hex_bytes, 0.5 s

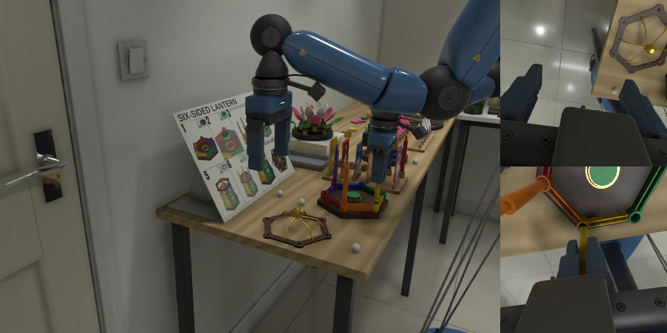R 324 377 966, 0 100 0, 51 0 86, 11. L 38 254 762, 0 100 0, 51 0 86, 94. Base. Camera 489, 0 34 94, 100 0 0

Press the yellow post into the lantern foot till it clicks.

8137E895F806819800FFF800800800800800800000800800800
